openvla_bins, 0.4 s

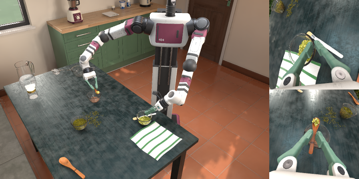R -289 -11 1554, 41 88 -24, -87 29 -41, 8. L 83 150 1392, -74 51 44, 34 -28 90, 3. Camera 963, -1 -82 -57

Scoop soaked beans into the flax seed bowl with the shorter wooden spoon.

109 120 140 128 135 133 13 128 128 128 128 128 128 0
